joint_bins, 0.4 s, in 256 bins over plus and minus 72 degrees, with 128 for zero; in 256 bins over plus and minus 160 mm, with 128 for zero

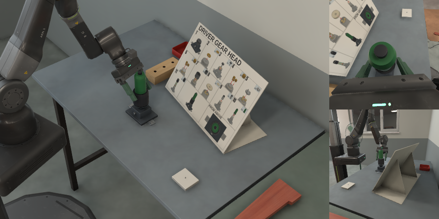R joints 12 44 114 -73 41 -34, 446 -247 892, -4 -63 -77, -100 6 0, 72. Torso joints 470. Base. Camera -606 -1080 2022, 61 42 -67, 57 -82 0

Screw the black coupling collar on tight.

142 124 140 73 113 141 167 128 128 128 128
